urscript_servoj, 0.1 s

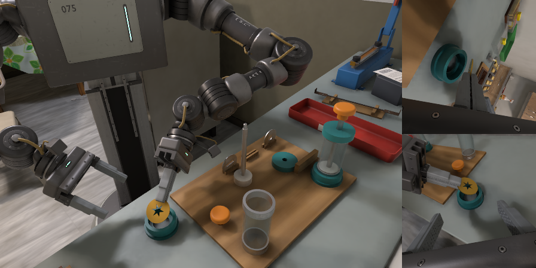R joints 37 32 -39 119 -59 -28 -109, 512 -61 90, 42 73 -54, 87 -50 0, 92. L joints 66 36 -95 119 -13 -48 -4, 543 41 70, 64 -55 -53, 40 -34 85, 1. Torso joints 711. Camera 988 -2 544, -78 25 -58, 34 94 -5
servoj([0.6484, 0.5668, -0.6796, 2.0821, -1.0333, -0.4825, -1.8940]) # right
rq_move(42) # right
servoj([1.1538, 0.6243, -1.6507, 2.0818, -0.2240, -0.8383, -0.0753]) # left
rq_move(254) # left
set_torso([0.711])

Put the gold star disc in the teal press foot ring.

servoj([0.6475, 0.5672, -0.6792, 2.0828, -1.0322, -0.4828, -1.8956]) # right
servoj([1.1477, 0.6229, -1.6519, 2.0830, -0.2146, -0.8504, -0.0862]) # left
rq_move(255) # left
